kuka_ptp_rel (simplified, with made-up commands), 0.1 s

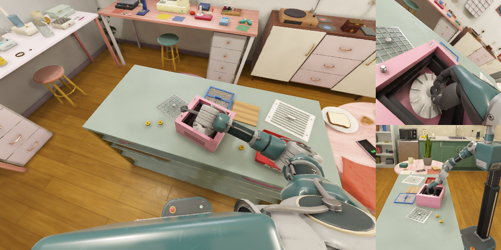R joints 34 39 -58 112 12 -91 83, 507 -134 65, 1 2 -100, 90 -44 0, 22, tips 14 25 124, 24 62 126, 6 62 125, -10 43 56, -22 42 51. Torso joints 760. Base. Head -5 58. Camera 121 -10 666, 53 -4 -85, -9 -100 0

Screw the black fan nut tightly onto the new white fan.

PTP_REL {A1 -0.08, A2 -0.31, A3 0.26, A4 -0.18, A5 0.05, A6 -0.49, A7 0.67}
GRIP(8.2)
SET_thumb({thumb_x -1.2, thumb_y -4.3, thumb_z 1.0})
SET_index({index_x 0.0, index_y 3.8, index_z 1.0})
SET_middle({middle_x 0.0, middle_y 2.9, middle_z 1.0})
